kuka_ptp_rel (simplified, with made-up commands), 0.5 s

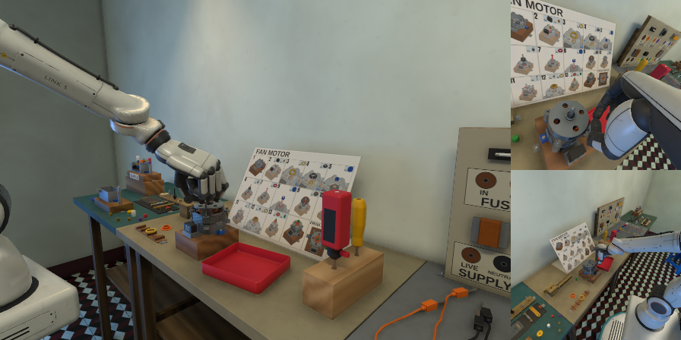R joints 19 -18 139 -52 31 73, 483 -189 141, 23 5 -97, 48 -88 7, 0, tips 23 55 155, 26 77 157, 9 62 97, -14 58 86, -31 57 78. Torso joints 399. Base. Camera -80 -742 366, 81 56 -17, 57 -82 -1

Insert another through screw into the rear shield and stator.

PTP_REL {A1 0.76, A2 1.83, A3 2.35, A4 -4.37, A5 -4.79, A6 7.74}
